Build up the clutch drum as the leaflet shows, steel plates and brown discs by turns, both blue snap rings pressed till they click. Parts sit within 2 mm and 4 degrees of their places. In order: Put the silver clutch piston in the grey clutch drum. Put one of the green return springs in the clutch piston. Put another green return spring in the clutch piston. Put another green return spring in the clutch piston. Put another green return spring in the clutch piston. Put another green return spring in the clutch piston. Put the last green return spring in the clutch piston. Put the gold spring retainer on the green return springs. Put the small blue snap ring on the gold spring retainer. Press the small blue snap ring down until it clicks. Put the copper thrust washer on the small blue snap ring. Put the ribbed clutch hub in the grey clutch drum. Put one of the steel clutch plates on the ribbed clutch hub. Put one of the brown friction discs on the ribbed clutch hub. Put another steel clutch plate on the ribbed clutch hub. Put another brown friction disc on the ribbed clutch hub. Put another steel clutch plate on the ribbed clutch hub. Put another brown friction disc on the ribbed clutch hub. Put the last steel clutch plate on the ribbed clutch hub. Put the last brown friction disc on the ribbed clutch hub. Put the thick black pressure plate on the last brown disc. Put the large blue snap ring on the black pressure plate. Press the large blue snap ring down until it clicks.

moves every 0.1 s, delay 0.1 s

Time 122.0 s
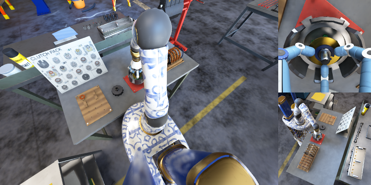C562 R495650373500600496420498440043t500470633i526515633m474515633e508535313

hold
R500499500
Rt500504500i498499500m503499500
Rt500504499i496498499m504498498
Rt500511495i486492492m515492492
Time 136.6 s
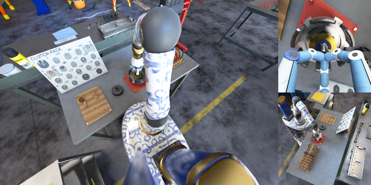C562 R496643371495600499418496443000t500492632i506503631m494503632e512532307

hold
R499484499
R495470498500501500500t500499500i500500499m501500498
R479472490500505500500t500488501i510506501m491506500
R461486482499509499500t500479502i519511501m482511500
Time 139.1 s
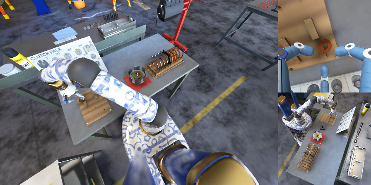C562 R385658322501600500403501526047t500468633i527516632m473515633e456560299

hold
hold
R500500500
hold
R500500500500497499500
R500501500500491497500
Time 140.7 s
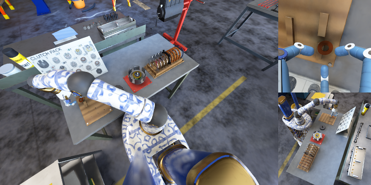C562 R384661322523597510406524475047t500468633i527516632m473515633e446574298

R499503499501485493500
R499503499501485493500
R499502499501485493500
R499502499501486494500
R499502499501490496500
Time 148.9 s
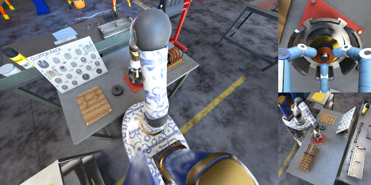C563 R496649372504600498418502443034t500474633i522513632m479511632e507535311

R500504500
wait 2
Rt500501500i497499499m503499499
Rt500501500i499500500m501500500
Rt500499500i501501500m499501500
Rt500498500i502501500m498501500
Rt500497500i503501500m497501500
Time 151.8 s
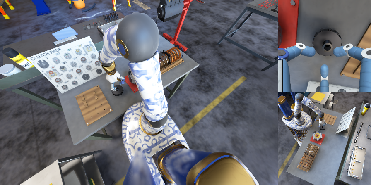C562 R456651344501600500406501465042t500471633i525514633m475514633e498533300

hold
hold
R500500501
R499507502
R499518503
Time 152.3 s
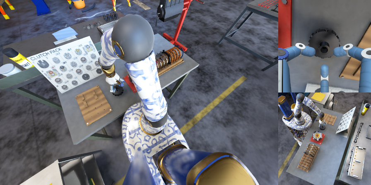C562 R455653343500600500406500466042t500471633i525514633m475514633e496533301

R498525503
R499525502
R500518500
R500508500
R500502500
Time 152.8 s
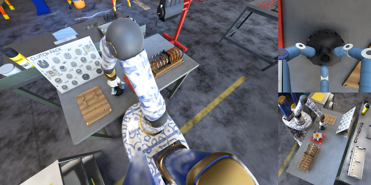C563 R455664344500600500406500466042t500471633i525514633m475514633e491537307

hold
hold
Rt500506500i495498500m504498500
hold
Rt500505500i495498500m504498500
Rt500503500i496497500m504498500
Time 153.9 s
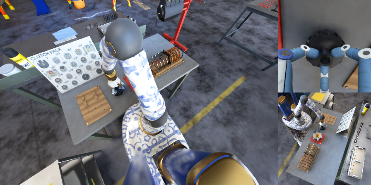C562 R455665344500600500406500466027t500478633i521512633m483509633e490538307

Rt500502499i495498498m503498498
Rt500508496i489494493m509495493
Rt500509496i488494493m510495493
Rt500508495i488493492m511494492
Rt500508495i488493492m511494492
R500492500
R500479500
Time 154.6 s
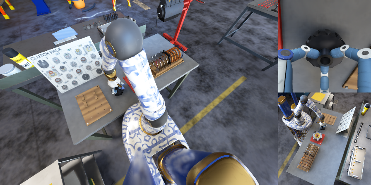C562 R455665344500600500406500466024t500480632i519511632m485508632e490538307

R500469500t500508495i487493492m512493491
R501463500t500510494i485492490m514493490
R502462501t500511493i483491489m516492488
R505461503500499500500t500512493m516491488
R513462508
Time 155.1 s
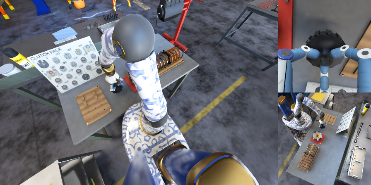C563 R455650344500600500406500466023t500480632i519511632m485508632e498533300

R522465515500499500500i483491488
R532471523500498500500
R541478530500497500500
R548485533500496500500
R549487534500496500500
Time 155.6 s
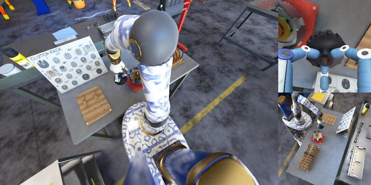C562 R469634354499600500407499463023t500480632i519511632m485508632e507529295

R549489534500496500500
R548491534500497499500
R538501527501498499500t500511492m518493487
R523515516501498499500
R510518507
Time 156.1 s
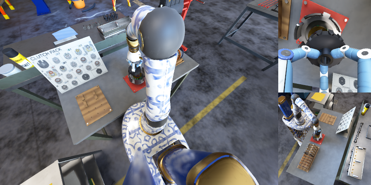C563 R493630371499600500410499457023t500480632i519511632m484507632e511530300

R502509502
hold
hold
hold
R500499499
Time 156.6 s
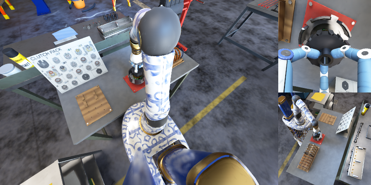C563 R496635373500600500410500456023t500481632i519511632m484508632e510531303

hold
R500499500500498500500
R500499500500497500500
R500499500500496500500m518494487
R500499500500496500500
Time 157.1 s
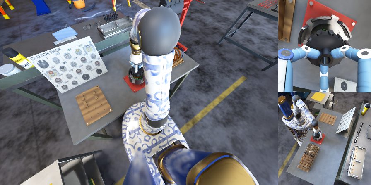C563 R496636373500600500411500454023t500481632i519511632m484508632e510531303

R500499500500496500500
R500499500500496500500
R501499500500496500500
R501500500500496500500
R500504500500497500500
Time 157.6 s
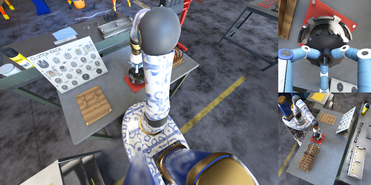C563 R496636373500600500415500447023t500481632i519511632m484508632e510531304

R500509500500498500500
R500513500i483490488m519495487
R500514500
R500514500
R500514500
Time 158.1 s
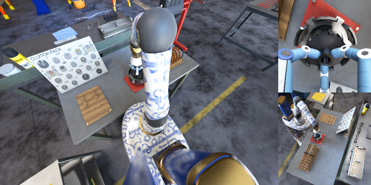C563 R496643373500600500417500445023t500481632i519511632m485508632e509533307

R500511500
R500507500
R500502500
hold
hold
R500500500500501500500
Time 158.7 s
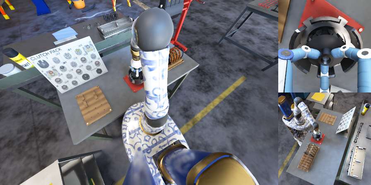C562 R496648373500600500417500445023t500481632i519511632m485509632e508534310

R500501500
R500501500500501500500
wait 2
R500502499t500506497i490495495m510497495
Rt500500501i499500500m501500500
Rt500499500i501500500m499500500
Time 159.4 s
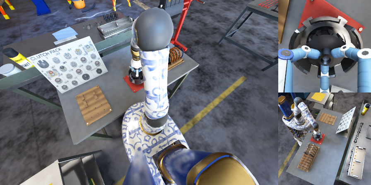C562 R496648373500600500416500446024t500480632i520511632m485509632e508534310

R500502500t500498500i501501500m499501500
Rt500498500i501501500m498501500
Rt500497500i502501500m498502500
Rt500496500i504502500m494504500
Ri503502500m495503500
Rt500498500i501501500
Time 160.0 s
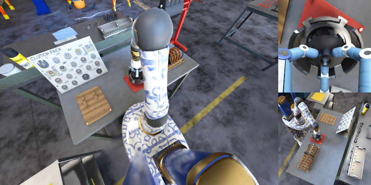C562 R496648373500600500416500446032t500476632i523513633m481511632e508534310

Ri498499500
R500493500i498499500
R500481499
R500472499
R500471500
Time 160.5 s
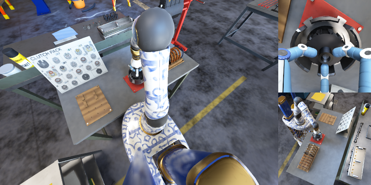C563 R496645373500600500416500446036t500474632i523513633m478513632e509533308

R500479500
R500489500
hold
hold
hold
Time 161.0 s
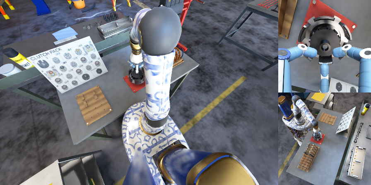C562 R496636373500600500416500446035t500474632i522513633m478513632e511531304

hold
hold
R500501501
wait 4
Rt500493506i506503506m494503506
Rt500476514i521512514m479512514
Rt500460515i533519515m467519515
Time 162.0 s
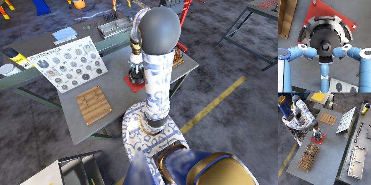C562 R496636373500600500416500446038t500473634i524514634m477513634e511531304

Rt500453507i537522508m462522508
Ri530517500m470517500
Rt500483498m483510498
hold
hold
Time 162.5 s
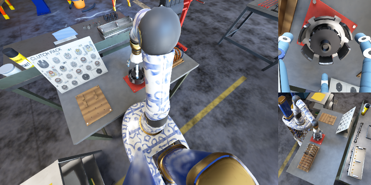C562 R496636373500600500416500446142t500419647i569539647m431539647e511531304

R500484499t500506500i498499500m502499500
R500469498t500514500i492496500m508496500
R500462498i490494500m510494500
R500467498t500509499i490495499m509495499
R500480499t500505500i491495500m509495500
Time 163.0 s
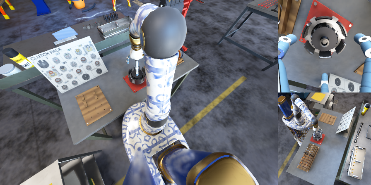C562 R496626373500600500416500446128t500430647i563536647m437537647e512530299

Rt500504500i490494500m509494500
Rt500504500i490494500m510494500
Rt500506500i490494500m510494500
Rt500507500i490494500m510495500
Rt500508500i490494500m510494500 B500499500
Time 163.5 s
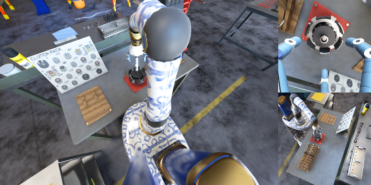C562 R496621372500600500416500446100t500438647i549528647m451528647e513529297

Rt500508500i490494500m510494500 B498497501
Rt500508500i490494500m510494500 B496493501
Rt500508500i489494500m510494500 B495489502
Rt500509500i489494500m511494500 B493485502
Rt500512500i489494500m511494500 B492481503
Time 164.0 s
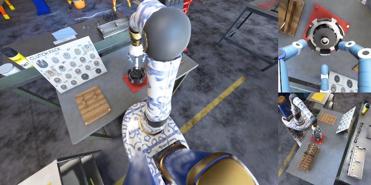C562 R496621372500600500416500446069t500450647i534519647m465520647e513529298

Rt500512500i489494500m511494500 B490478503
Rt500512500i489494500m511494500 B488475504
Rt500513500i495497500m507496500 B487472504
Rt500513500i495497500m505497500 B486469505
R501500501t500513500m504498500 B485466505
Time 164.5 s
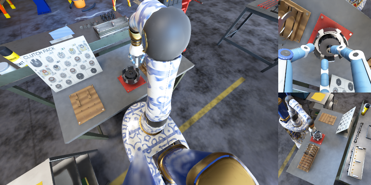C562 R496621372500600500416500446034t500469647i519511647m481511647e513529298

Rt500503499i493496498m506496498 B483463505
Rt500509496i486491493m515491493 B482460506
Rt500503499i497498499m503498499 B481459506
Rt500510497i492495496m508495496 B480457506
Rt500498502i507505503m492504503 B479455507
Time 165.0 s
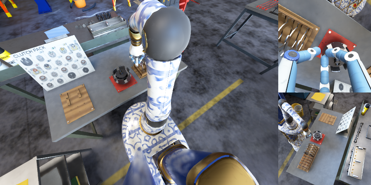C562 R496621372500600500416500446008t500483645i508504643m492505643e513529298

Rt500498502i507504503m493504503 B479453507
B478453507
B478452507
B478451508
B478450507
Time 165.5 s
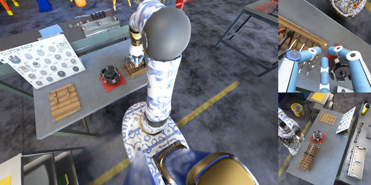C562 R496621372500600500416500446019t500482647i515509647m485508647e513529298

B477451507
B477451507
B478451508
B479452507
B479454507
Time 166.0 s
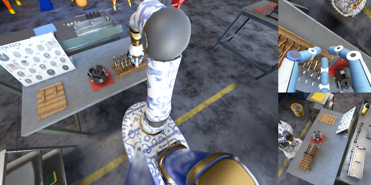C562 R496621372500600500416500446019t500482647i515509647m485509647e513529298

B479455507
B480457507
B481458506
B482460505
B483463505
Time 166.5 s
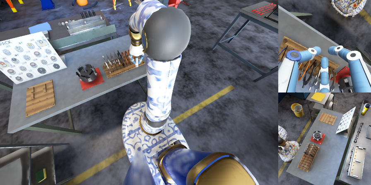C562 R496621372500600500416500446019t500482647i515509647m485509647e513529298

B484466505
B485468505
B486471505
B488475504
B490478503
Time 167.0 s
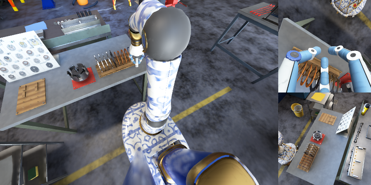C562 R496621372500600500416500446019t500482647i515509647m485509647e513529298

B492481503
B493485502
B494488502
B496492501
B498496501
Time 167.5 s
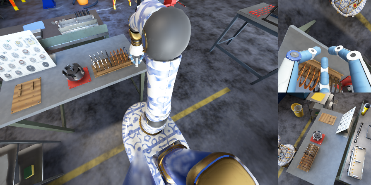C562 R496621372500600500416500446019t500482647i515509647m485509647e513529298

hold
hold
hold
hold
R499500501
R493502503501501502500
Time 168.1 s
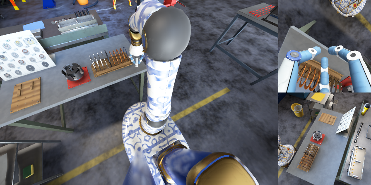C562 R496621372500600500416500446019t500482647i515509647m485509647e513529298

R481505507503503505500
R467509513504506509500
R454511518506509514500e497504513
R442512522507512518500e499505516
R432510523507516522500e499507519
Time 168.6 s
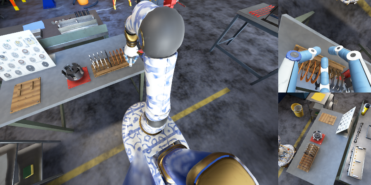C562 R482624378488599506412492453020t500482647i515509647m485509647e511530301

R422507525505521527500e498508522
R419502527503526531500e500510525
R420495528500531535500e503512527
R426487529496536538500e507513528
R437480530491542540500e511515530
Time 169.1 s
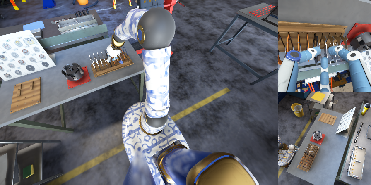C562 R441627392450583526413451488020t500482647i515509647m484509647e510535314

R453477531486547540500
R472476531480550540500
R489477528475552538500e526521532
R503480521471552536500e528523530
R508485509469549532500e525525529
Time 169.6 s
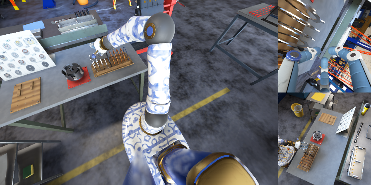C563 R420616408440555558485420559020t500482647i515509647m484509647e517544328

R504487496470542527500e516526528
R494487485472535521500e504527527
R484487477475529516500e492529526
R479489473478523512500e482530524
R479491471481520509500e475529521
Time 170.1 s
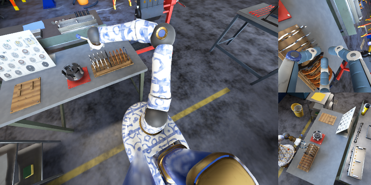C562 R419609405461566564564469570020t500482647i515509647m484509647e522558343

R482494472483517506500e471528517
R485498474485515503500e470526513
R488502476486512501500e472524510
R492504480488510500500e476520507
R495504484491508499500e481515504
